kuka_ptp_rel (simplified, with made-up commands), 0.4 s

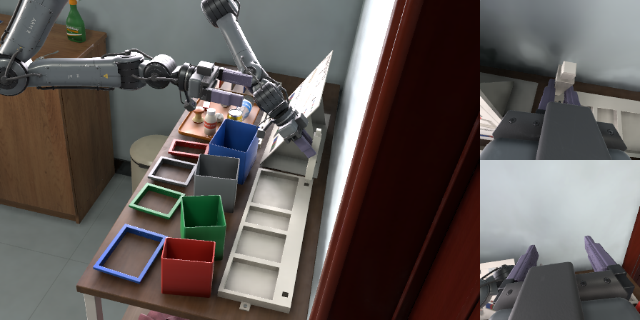R joints -33 19 -12 134 21 -12 6, 438 -246 1194, 100 0 -4, 0 -100 0, 94. L joints 40 -3 -74 50 9 -51 67, 627 -53 933, 70 1 -71, 1 -100 0, 21. Torso joints 628. Base. Camera 629 -1334 1797, -13 80 -59, 97 22 9

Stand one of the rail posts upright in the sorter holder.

L: PTP_REL {A1 -0.21, A2 -0.35, A3 -0.26, A4 -1.06, A5 0.30, A6 0.78, A7 0.10}
L: GRIP(0.4)
